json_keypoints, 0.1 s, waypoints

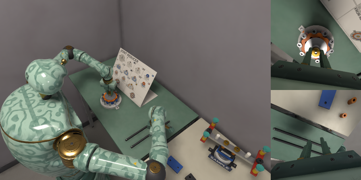R 468 -281 115, 0 0 -100, -81 -59 0, 30. L 448 194 90, 0 0 -100, 57 -82 0, 25. Base. Camera 81 -624 1002, 42 57 -71, 80 -60 0
{"right": {"points": [468.9, -280.9, 234.6, 488.7, -266.5, 114.5, 448.3, -295.9, 114.7]}, "left": {"points": [447.8, 193.9, 209.7, 460.5, 175.8, 89.6, 434.9, 213.0, 89.8]}, "base": [0.0, 0.0, 0.000]}

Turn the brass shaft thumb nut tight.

{"right": {"points": [468.6, -280.9, 235.1, 488.6, -266.7, 115.0, 448.0, -295.8, 115.2]}, "left": {"points": [447.3, 194.1, 209.4, 449.0, 184.6, 89.4, 445.8, 204.5, 89.5]}}
